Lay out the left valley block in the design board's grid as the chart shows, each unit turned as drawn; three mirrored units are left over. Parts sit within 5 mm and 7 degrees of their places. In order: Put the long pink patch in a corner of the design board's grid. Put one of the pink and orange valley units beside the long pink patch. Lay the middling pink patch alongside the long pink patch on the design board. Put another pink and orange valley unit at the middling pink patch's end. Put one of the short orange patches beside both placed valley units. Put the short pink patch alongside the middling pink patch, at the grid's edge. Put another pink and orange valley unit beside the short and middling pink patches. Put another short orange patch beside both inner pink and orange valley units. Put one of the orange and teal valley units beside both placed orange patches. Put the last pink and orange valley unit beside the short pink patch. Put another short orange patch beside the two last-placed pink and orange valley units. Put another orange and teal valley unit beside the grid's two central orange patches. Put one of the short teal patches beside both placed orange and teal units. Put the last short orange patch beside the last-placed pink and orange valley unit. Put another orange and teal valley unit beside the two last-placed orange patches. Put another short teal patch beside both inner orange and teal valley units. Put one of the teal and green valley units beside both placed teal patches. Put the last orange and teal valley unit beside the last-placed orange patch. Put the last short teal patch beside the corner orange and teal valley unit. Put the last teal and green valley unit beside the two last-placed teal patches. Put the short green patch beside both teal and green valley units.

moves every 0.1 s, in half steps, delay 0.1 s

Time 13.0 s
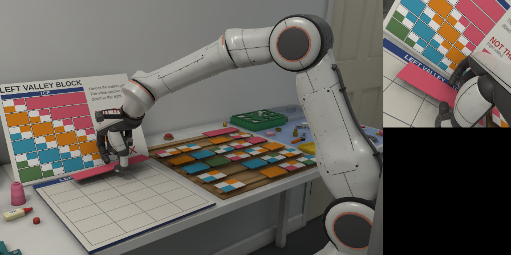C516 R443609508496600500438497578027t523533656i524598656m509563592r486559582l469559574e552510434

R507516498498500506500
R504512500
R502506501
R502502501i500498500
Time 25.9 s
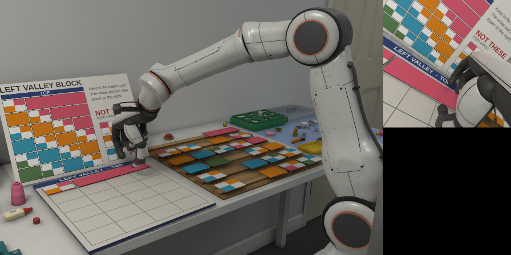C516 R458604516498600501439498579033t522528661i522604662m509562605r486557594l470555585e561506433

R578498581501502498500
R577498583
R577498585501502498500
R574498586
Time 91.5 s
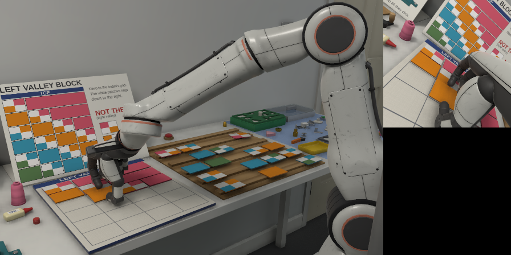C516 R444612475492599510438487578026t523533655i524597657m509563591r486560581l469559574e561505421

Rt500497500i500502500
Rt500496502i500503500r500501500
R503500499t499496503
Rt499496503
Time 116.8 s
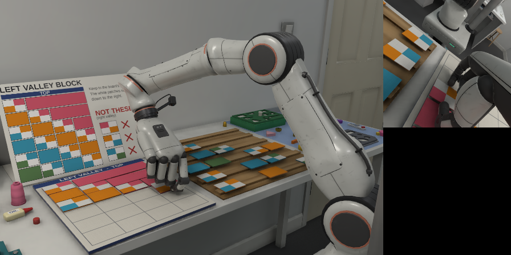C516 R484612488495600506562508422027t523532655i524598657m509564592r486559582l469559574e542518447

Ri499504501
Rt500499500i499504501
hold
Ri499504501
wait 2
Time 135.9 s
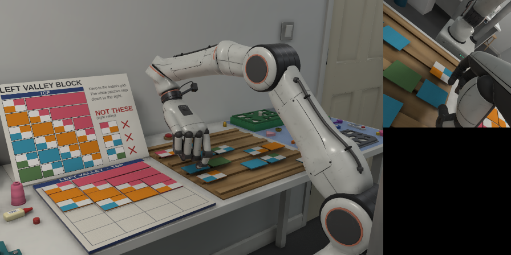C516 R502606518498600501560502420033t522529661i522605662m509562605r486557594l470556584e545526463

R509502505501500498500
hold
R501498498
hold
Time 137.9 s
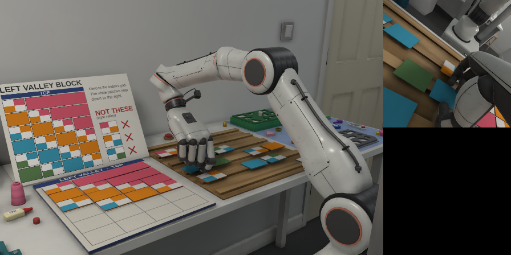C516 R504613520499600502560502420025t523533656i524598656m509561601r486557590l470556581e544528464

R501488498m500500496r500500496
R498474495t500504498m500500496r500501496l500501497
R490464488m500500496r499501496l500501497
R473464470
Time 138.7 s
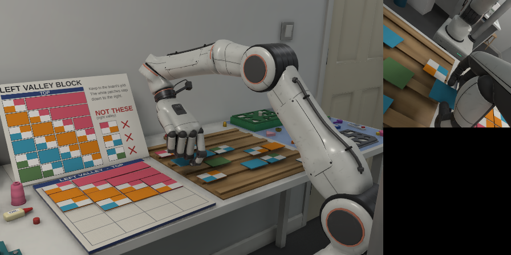C516 R493604508499600503560503420026t524533655i524598657m509562592r486559582l469559574e541525457

R432498427
R432498427501500503500
R431498429501500503500
R431498429500498504500
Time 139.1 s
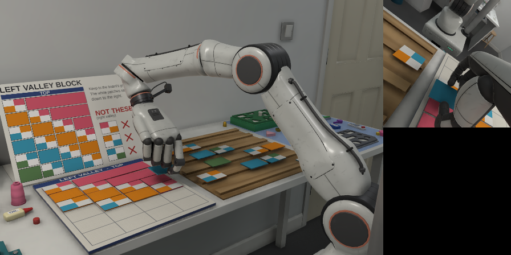C516 R477604492498600504560504420026t524533655i524598657m509563591r486560582l469559574e535525451

R432498427500498504500
R431498429502500505500
R431500429
R433502429500500504500
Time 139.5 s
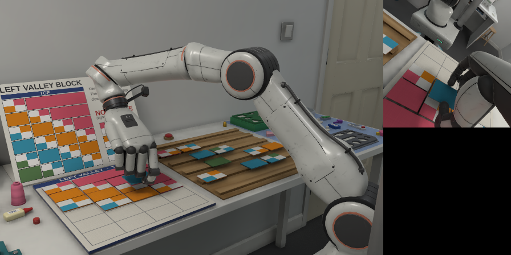C516 R462604477497600506561507421026t524533655i524598657m509563591r486560582l469559574e528528445

R433506429500498504500
R431508429
R431510429500498504500
R440510439
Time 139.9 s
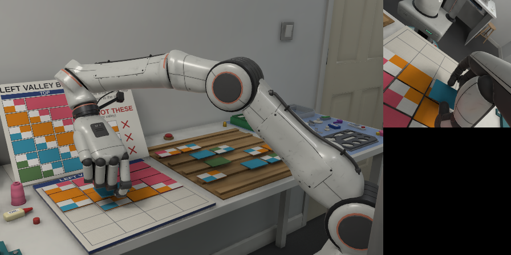C516 R447606461497600507561507421026t524533655i524598657m509563591r486560582l469559574e519534440

R451508449500500504500
R467506468
R483504483
R495502496
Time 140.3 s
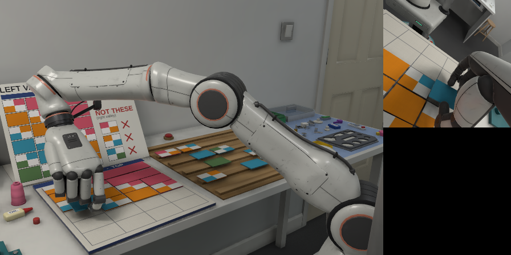C516 R438608451496600508561509422026t523533655i524598657m509563591r486560582l469559574e514540438

hold
hold
R502496501
hold
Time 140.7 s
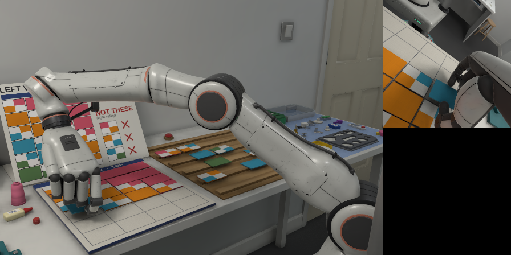C516 R437608451495600507561509422026t523533655i524598657m509563591r486560582l469559574e514539438

R502500501
R503506499
R503510499500502500500
R503510499
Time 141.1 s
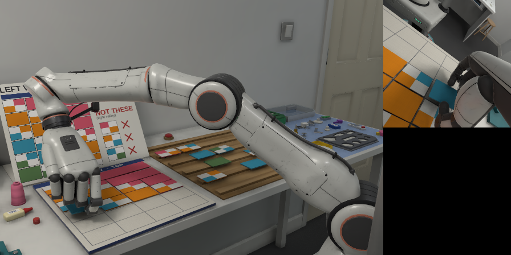C516 R437609451495600507561509421026t523533655i524598657m509563591r486560582l469559574e514539438

R504508500
R504506501
R502506501
R503506499
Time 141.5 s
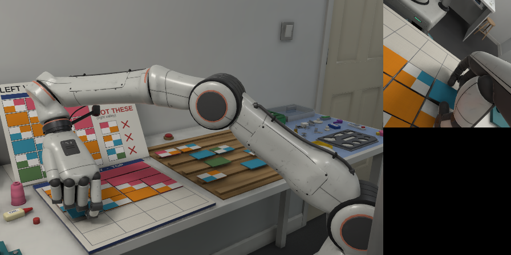C516 R437611451495600507561509421026t523533655i524598657m509563591r486560582l469559574e514540438

R503504499t500502500i500498500
Rt500501500i500500501
Rt500499500i500501500
Rt500498500i500502500
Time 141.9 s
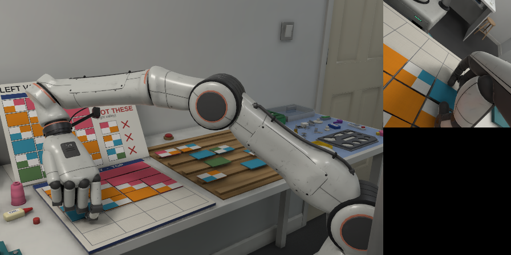C516 R437612451495600507561509421027t523532655i524598657m509563591r486560582l469559574e514539438

Rt500497500i500503499
Ri500503500
hold
Rm500499503r500499502l500499502
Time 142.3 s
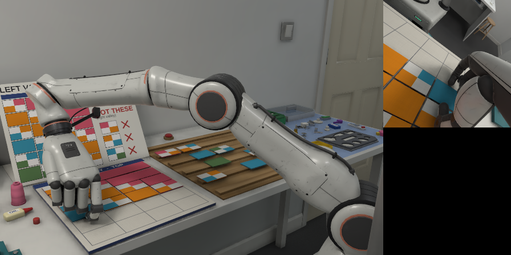C516 R437612451495600507561509421031t523530655i524600656m509563591r486560582l469559574e514539438

Ri499502500
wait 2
Ri500501501
hold
R502494501
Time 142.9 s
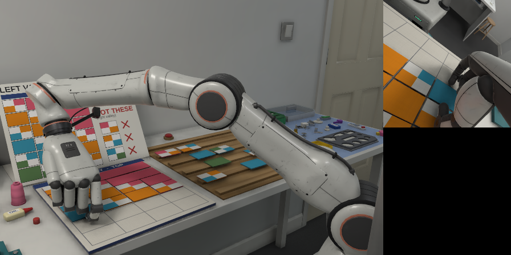C516 R437612451495600507561509421031t523530655i523602657m509562594r486559584l469558576e514539438

R502490501
R506480502500498500500t497498506i498503506m500500504r500499503l501500502
R510470508500496500500i499502505m500500507r500497504l501498504
R521468523500486500500t498500504m500500508r500497505l501498504
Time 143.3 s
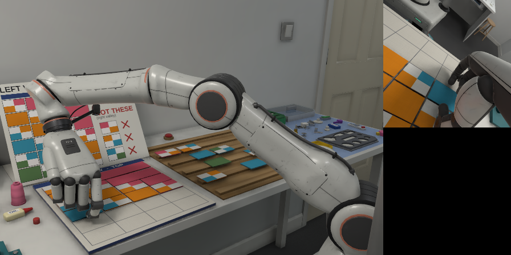C516 R438608451495600507562509422034t521528660i522605662m509562598r486557586l469557578e514539438

R539470543500472500500t499501501m500500506r500500503l501498504
R558478561500460500500r500500503l501499503
R568486573499454497500t501500500m500500502r500500503l500500503
R574494582500450496500r500500503l500500502
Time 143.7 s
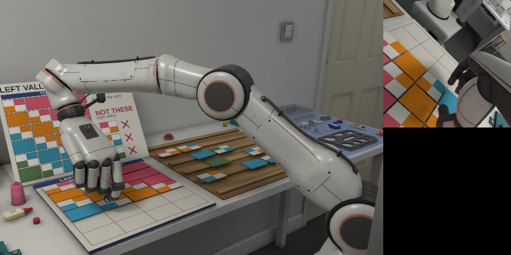C516 R448604464491600504580510441033t521529661i522605662m509562605r486556591l470555583e520533440

R577500583501448496500r500501502l500501502
R579500584502446494500r500501502
R578498581502446494500
R578500581502448494500
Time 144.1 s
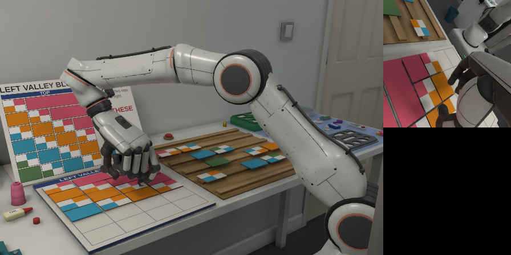C516 R463604482491600501597509477033t522529661i522605662m509562605r486557594l470556585e529525441

R579500584502448494500
R576498582504448495500
R577498583503446497500
R578498581503446497500
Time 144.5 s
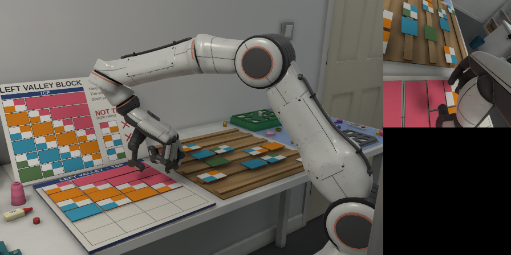C516 R479604499492600498598508516033t522529661i522605662m509562605r486557594l470556585e540517440

R580498582503446497500
R578496581503448497500
R579496579503448497500
R581498580505448498500
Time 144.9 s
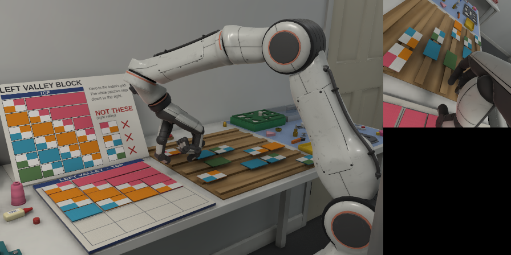C516 R496604517495600495584507554033t522529661i522605662m509562605r486557594l470556585e553510438

R580498577505448498500
R582498576505446498500
R582498576504448500500
R582498576504448500500
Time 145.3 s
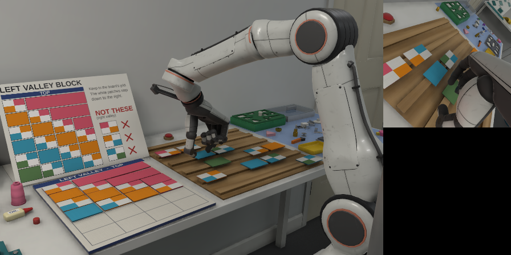C516 R512604534497600494557506582033t522529661i522605662m509562605r486557594l470556585e565506435

R583496574506448500500
R585496573506448500500
R584498571506448500500
R579500567506450502500
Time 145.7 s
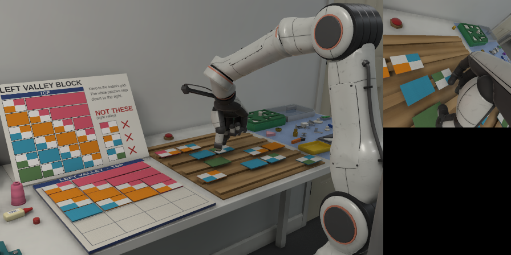C516 R530604550500600495521505598033t522529661i522605662m509562605r486557594l470556585e573504434

R572498558506458502500
R566496551506464500500
R563500543504466500500
R560502540504468501500
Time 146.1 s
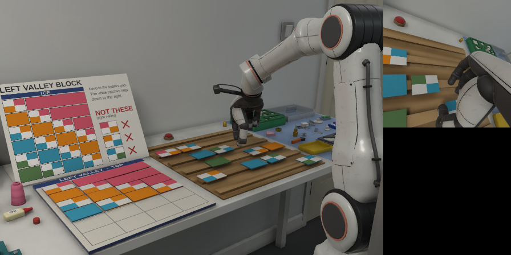C516 R544604562501600496490504599033t522529661i522605662m509562605r486557594l470556585e577505438

R560502540504470501500
R559504535502470501500
R563504532502468501500
R564504529501468503500
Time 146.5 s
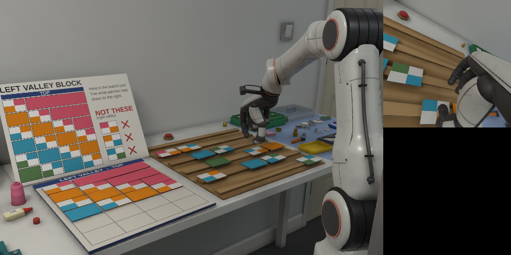C516 R556605570502600497467503594033t522529661i522605662m509562605r486557594l470556585e581507445

R565504525503468503500
R571506516501466503500
R571506506502466501500
R550504498502476501500
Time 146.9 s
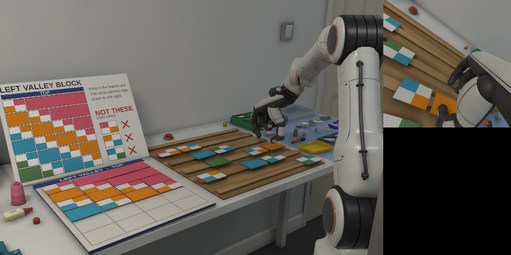C516 R571606574501600499444502583033t522529661i522605662m509562605r486557594l470556585e586510453

R526502495500488500500
R508502495
hold
hold
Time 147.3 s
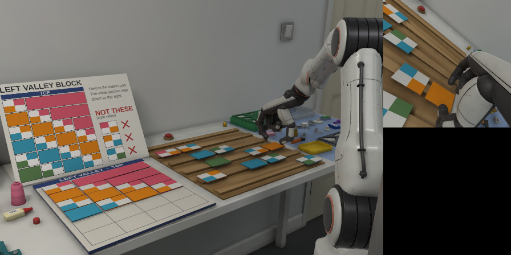C516 R574607574501600499439502580033t522529661i522605662m509562605r486557594l470556585e588511454

hold
hold
hold
R497498497
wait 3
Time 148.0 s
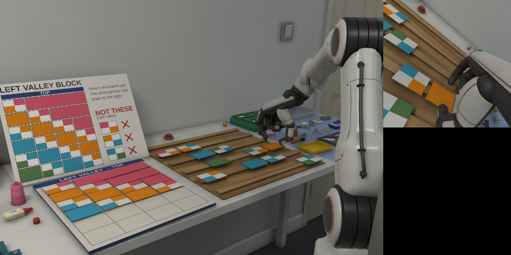C516 R574607573501600499439502580033t522529661i522605662m509562605r486557594l470556585e587511454

R503508499
R503520499
R503522499
R501516498t501502496i501497495
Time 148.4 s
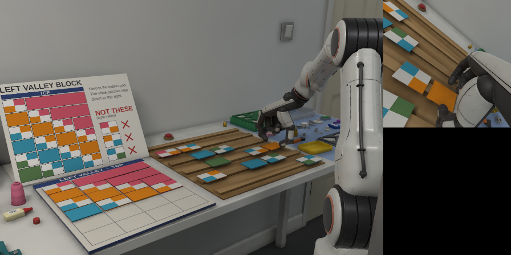C516 R574610574501600498439502580033t522529661i522605662m509562605r486557594l470556585e588511455

R501512498t502505494i501495494
R499510497i501495496
R499506497t501503498i501496499
R499504497i501495500
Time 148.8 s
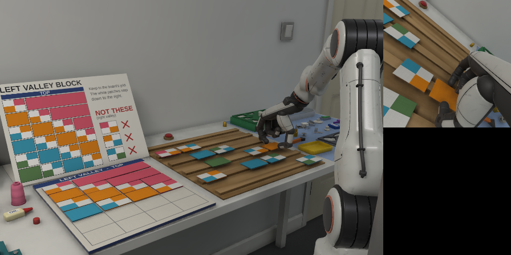C516 R574613573501600499439502580025t524533655i524598657m509562605r486557594l470556585e588512455

R501502498t499497503i500499500
Rt499501502i500498499m500500499r500500498l501500499
Rt499503501i500497499m500499495r500500496l501500496
Rr500500496
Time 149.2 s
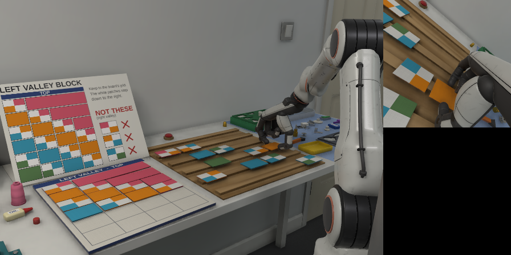C516 R574613574501600499439502580026t523532657i524597656m509562603r486557592l470556583e588512455

Rt501504498m500500495r500500496l501500496
R501494498m500500495r500500496l501501496
R499486497r500500496
R493474495t500503499m500500496r500501496l500501497
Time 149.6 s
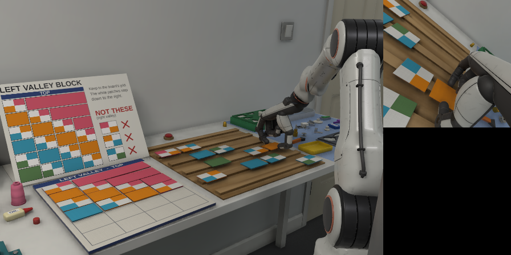C516 R574612573501600499439502580025t524533656i524598657m509561596r486557586l470557578e588511455

R485468488
R465466474502500501500m500501497r499501497l500501497
R443468459t500505498i501494499m500501497r499502498l500501498
R424478445502500501500
